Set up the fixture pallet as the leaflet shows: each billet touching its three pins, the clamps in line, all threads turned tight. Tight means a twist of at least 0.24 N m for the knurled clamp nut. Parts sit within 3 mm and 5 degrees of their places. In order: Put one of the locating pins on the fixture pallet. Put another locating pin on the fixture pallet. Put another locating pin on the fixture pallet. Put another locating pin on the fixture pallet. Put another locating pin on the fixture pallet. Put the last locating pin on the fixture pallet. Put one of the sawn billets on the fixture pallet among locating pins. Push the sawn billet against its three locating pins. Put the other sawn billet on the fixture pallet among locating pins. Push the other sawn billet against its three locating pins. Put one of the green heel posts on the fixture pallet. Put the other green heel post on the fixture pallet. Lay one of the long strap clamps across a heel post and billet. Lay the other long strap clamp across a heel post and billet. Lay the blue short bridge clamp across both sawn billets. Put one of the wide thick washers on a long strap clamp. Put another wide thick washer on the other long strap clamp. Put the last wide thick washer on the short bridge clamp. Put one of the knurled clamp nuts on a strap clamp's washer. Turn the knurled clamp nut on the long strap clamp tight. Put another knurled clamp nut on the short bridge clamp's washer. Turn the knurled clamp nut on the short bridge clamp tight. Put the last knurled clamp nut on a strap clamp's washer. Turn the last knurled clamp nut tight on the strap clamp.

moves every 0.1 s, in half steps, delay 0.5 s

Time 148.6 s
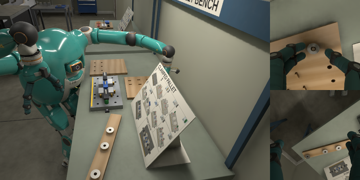C534 R418601382500600500541500591126t500425646i512574647m488574647e350572377 L550653486500600500477500403037t500528646i512474647m488474647e500596541

Lt500494499i500501499m500501499
Lt500496499i500504499m500504499
Lt500494498i500506498m500506498
Lt500494497i500508497m500508497
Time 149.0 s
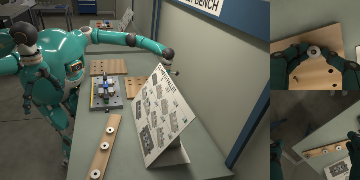C534 R418601382500600500541500591126t500425646i512574647m488574647e350572377 L550656486500600500477500403023t500521646i512480647m488480647e500598541

Li500507498
Lm500507498
Lm500506498
hold
L500496500
L500486500
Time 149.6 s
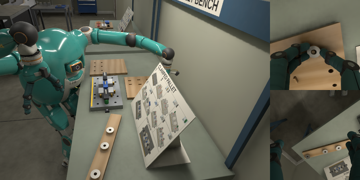C534 R418601382500600500541500591126t500425646i512574647m488574647e350572377 L550656486500600500477500403019t500518646i512482647m488482647e500598541

L499470498500502500500
L493444498500510500500
L485420497500520500500
L457412494500530500500
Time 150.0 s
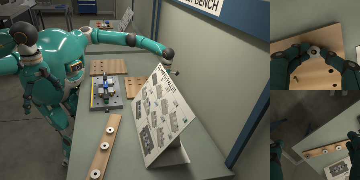C534 R418601382500600500541500591126t500425646i512574647m488574647e350572377 L550656487500600500477500403019t500518645i512482647m488482647e500597541

L426422491500536500500
L402448490501538502500
L389472487501540502500
L382492482500540503500
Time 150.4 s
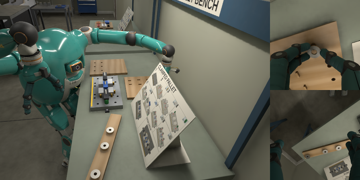C534 R418601382500600500541500591126t500425646i512574647m488574647e350572377 L550649486500600500474500404019t500518645i512483647m488483647e500594542

L380500479500538503500e500492518
L380502474500538503500
L381500468500538503500
L383502458501538502500
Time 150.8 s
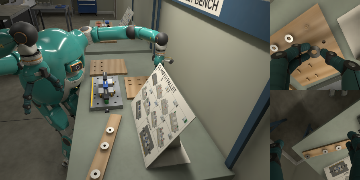C534 R418601382500600500541500591126t500425646i512574647m488574647e350572377 L532633484501600500448500415019t500518645i512483647m488483647e500586552

L388500452501538502500
L390500445500538503500
L394500442500538503500
L395502441498540501500
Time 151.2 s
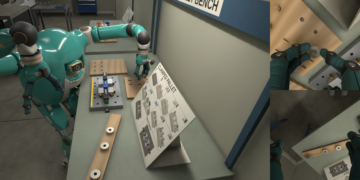C534 R418601382500600500541500591126t500425646i512574647m488574647e350572377 L510632481501600500428501431019t500518645i512483647m488483647e500584554

L398506441500538500500
L416514450500532500500
L440520464498524501500
L469516481498512501500
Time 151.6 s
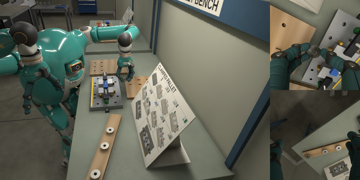C534 R418601382500600500541500591126t500425646i512574647m488574647e350572377 L486632471500600500411500454019t500518645i512483647m488483647e499584543

hold
hold
hold
hold
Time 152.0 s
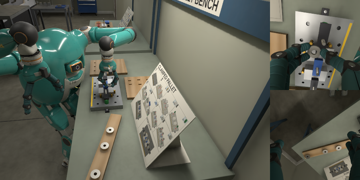C534 R418601382500600500541500591126t500425646i512574647m488574647e350572377 L464634458501600500402501482019t500518645i512483647m488483647e493585525

L501504502
L501510502
L501512502499502498500
L501510502
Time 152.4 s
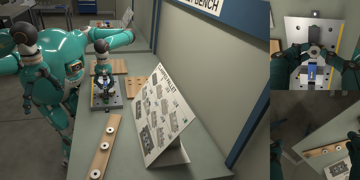C534 R418601382500600500541500591126t500425646i512574647m488574647e350572377 L461636457500600500401500485019t500518645i512483647m488483647e493586524

L501510502499500498500
L501512502
L501510502
L500510500
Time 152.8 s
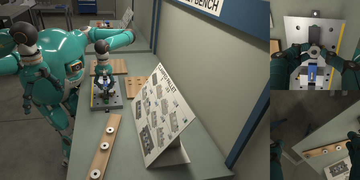C534 R418601382500600500541500591126t500425646i512574647m488574647e350572377 L461637457500600500401500485019t500518645i512483647m488483647e493586524

L500510500
L500510500
L500510500
L500510500
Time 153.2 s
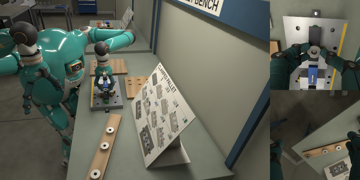C534 R418601382500600500541500591126t500425646i512574647m488574647e350572377 L462639457501600499401501485019t500518645i512483647m488483647e494588524

L500510500
L500510500
L500510500
hold
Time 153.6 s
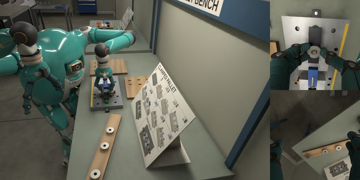C534 R418601382500600500541500591126t500425646i512574647m488574647e350572377 L462641457501600499401501485019t500518645i512483647m488483647e494589525

L500500500m500504499
hold
hold
L500500500
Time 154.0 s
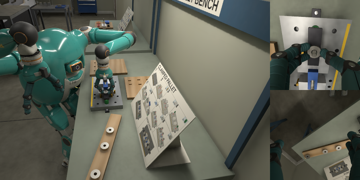C534 R418601382500600500541500591126t500425646i512574647m488574647e350572377 L462643457501600499401501485019t500519645i512483647m488483646e494590525

hold
hold
Lt500496499i500503499m500502500
L499500498t500499500i500501500m500501500
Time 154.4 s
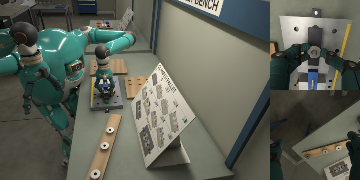C534 R418601382500600500541500591126t500425646i512574647m488574647e350572377 L462643457501600499401501485019t500519645i512483647m488483646e494590524

Lt500501500i500499500m500499500
Lt500503500i500497500m500498500
Lt500504500i500496500m500496500
Lt500507500i500492500m500493500
Lt500509500i500490500m500490500
hold
